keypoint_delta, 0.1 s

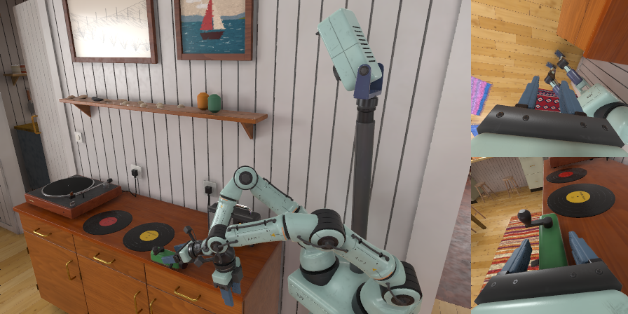R -274 811 1088, -81 44 38, 43 0 90, 75. L -9 732 771, 17 98 6, 45 -13 88, 41. Camera 863, 0 32 95, 100 0 0

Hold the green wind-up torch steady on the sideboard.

R496506502 L500500500
